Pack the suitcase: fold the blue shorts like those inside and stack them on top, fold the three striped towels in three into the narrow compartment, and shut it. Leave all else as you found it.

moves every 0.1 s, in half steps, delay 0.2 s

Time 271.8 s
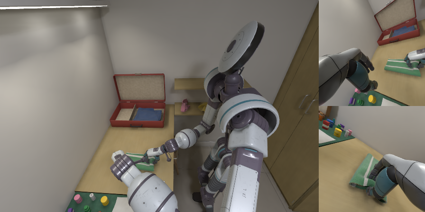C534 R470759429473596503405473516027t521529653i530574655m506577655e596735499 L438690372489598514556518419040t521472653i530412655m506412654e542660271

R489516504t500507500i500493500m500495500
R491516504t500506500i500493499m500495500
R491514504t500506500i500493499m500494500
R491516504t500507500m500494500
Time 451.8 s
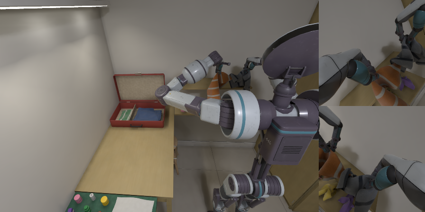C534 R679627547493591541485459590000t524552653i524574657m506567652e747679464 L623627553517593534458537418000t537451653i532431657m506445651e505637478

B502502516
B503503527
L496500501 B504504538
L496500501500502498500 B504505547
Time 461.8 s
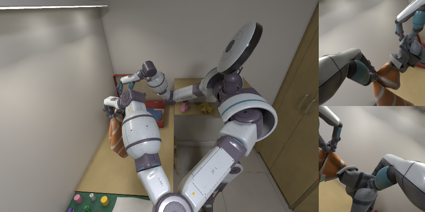C534 R434627469459591494410459485000t526552653i524574657m506566652e517679536 L428627413466593518582538457000t533451653i532430657m506444651e503638294

hold
hold
hold
hold
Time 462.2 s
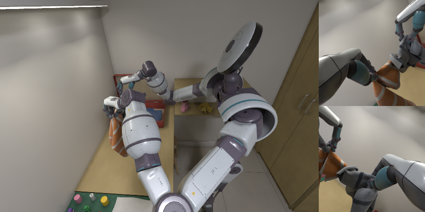C534 R434627469459591494410459485000t526552653i524574657m506566652e517679536 L428627413466593518582538457000t533451653i532430657m506444651e503638294

hold
hold
hold
hold
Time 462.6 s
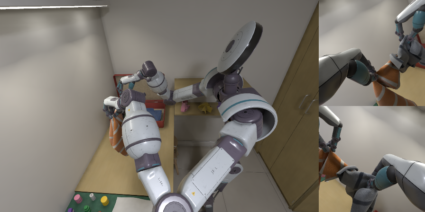C534 R434627469459591494410459485000t526552653i524574657m506566652e517679536 L428627413466593518582538457000t533451653i532430657m506444651e503638294

hold
hold
hold
hold
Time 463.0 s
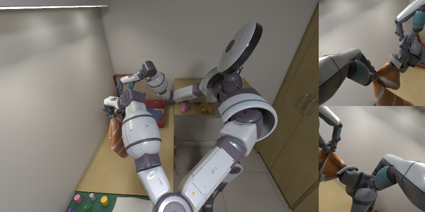C534 R434627469459591494410459485000t526552653i524574657m506566652e517679536 L428627413466593518582538457000t533451653i532430657m506444651e503638294

hold
hold
hold
hold
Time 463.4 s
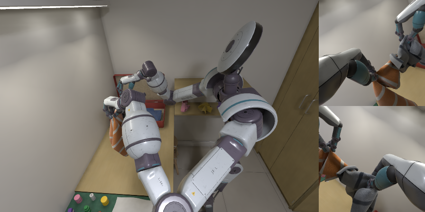C534 R434627469459591494410459485000t526552653i524574657m506566652e517679536 L428627413466593518582538457000t533451653i532430657m506444651e503638294

hold
hold
hold
hold
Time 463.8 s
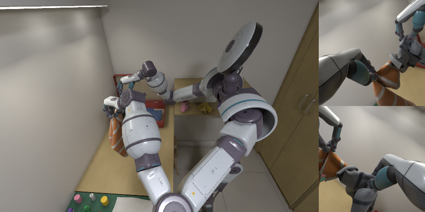C534 R434627469459591494410459485000t526552653i524574657m506566652e517679536 L428627413466593518582538457000t533451653i532430657m506444651e503638294

hold
hold
hold
hold
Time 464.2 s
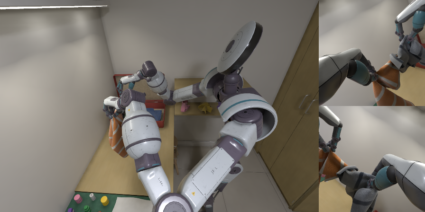C534 R434627469459591494410459485000t526552653i524574657m506566652e517679536 L428627413466593518582538457000t533451653i532430657m506444651e503638294

hold
hold
hold
hold
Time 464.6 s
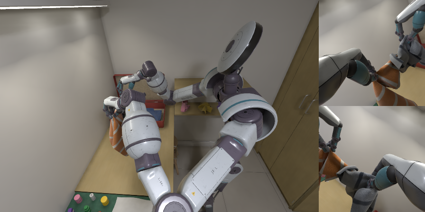C534 R434627469459591494410459485000t526552653i524574657m506566652e517679536 L428627413466593518582538457000t533451653i532430657m506444651e503638294

hold
hold
hold
hold
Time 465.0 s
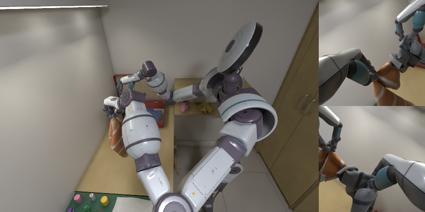C534 R434627469459591494410459485000t526552653i524574657m506566652e517679536 L428627413466593518582538457000t533451653i532430657m506444651e503638294

hold
hold
hold
hold
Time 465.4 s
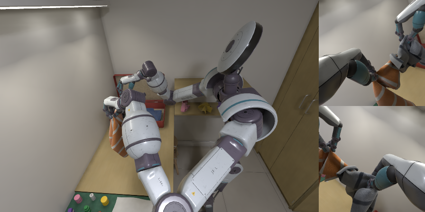C534 R434627469459591494410459485000t526552653i524574657m506566652e517679536 L428627413466593518582538457000t533451653i532430657m506444651e503638294

hold
hold
hold
hold
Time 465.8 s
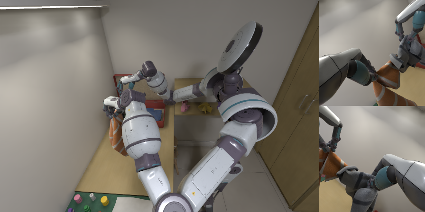C534 R434627469459591494410459485000t526552653i524574657m506566652e517679536 L428627413466593518582538457000t533451653i532430657m506444651e503638294

hold
hold
hold
hold
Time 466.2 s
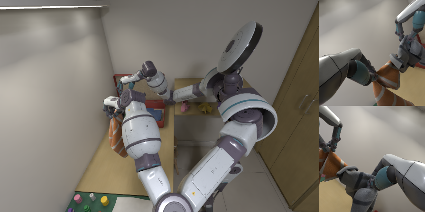C534 R434627469459591494410459485000t526552653i524574657m506566652e517679536 L428627413466593518582538457000t533451653i532430657m506444651e503638294

hold
hold
hold
hold
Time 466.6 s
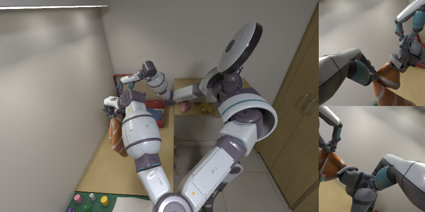C534 R434627469459591494410459485000t526552653i524574657m506566652e517679536 L428627413466593518582538457000t533451653i532430657m506444651e503638294

hold
hold
hold
hold
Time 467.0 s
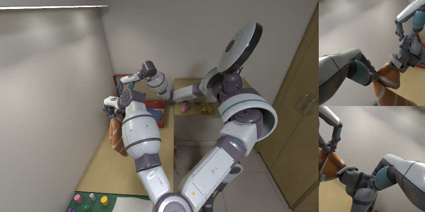C534 R434627469459591494410459485000t526552653i524574657m506566652e517679536 L428627413466593518582538457000t533451653i532430657m506444651e503638294

hold
hold
hold
hold
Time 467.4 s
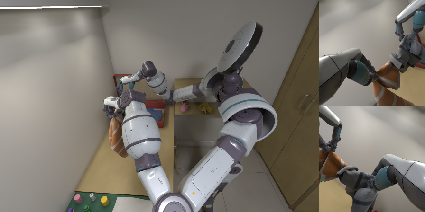C534 R434627469459591494410459485000t526552653i524574657m506566652e517679536 L428627413466593518582538457000t533451653i532430657m506444651e503638294

hold
hold
hold
hold
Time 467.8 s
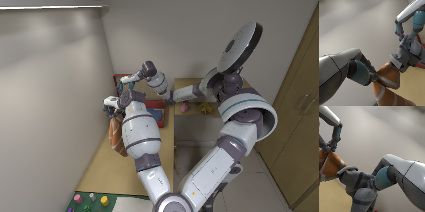C534 R434627469459591494410459485000t526552653i524574657m506566652e517679536 L428627413466593518582538457000t533451653i532430657m506444651e503638294

hold
hold
hold
hold
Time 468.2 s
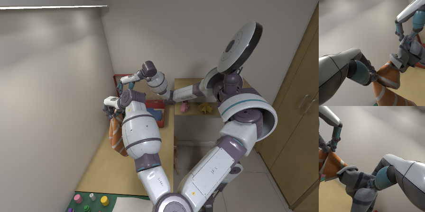C534 R434627469459591494410459485000t526552653i524574657m506566652e517679536 L428627413466593518582538457000t533451653i532430657m506444651e503638294

hold
hold
hold
hold
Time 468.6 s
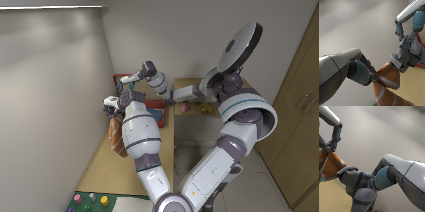C534 R434627469459591494410459485000t526552653i524574657m506566652e517679536 L428627413466593518582538457000t533451653i532430657m506444651e503638294

hold
hold
hold
hold
